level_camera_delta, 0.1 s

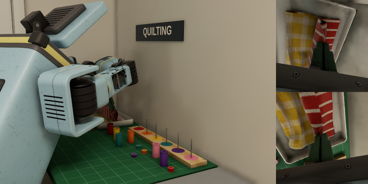R -131 332 1451, 29 94 16, 83 -33 45, 2. L -207 335 1593, 28 95 15, 84 -31 44, 2. Base. Camera 418, 0 17 99, 100 0 0

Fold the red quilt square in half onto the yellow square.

R490511494497500504498 L490511495497500504498 B500500500
